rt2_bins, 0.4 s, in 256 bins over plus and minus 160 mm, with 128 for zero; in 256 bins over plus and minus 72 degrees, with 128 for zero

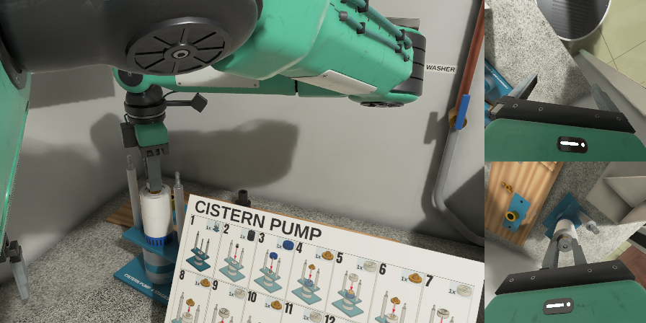R 465 -284 1024, 0 0 -100, -100 0 0, 26. L 347 3 942, 0 0 -100, 0 100 0, 110. Base. Camera -203 -198 1402, 83 -32 -46, -36 -93 0

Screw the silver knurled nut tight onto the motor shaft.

0 128 129 128 128 128 44 255 128 128 128 128 128 128 0 128 128 128
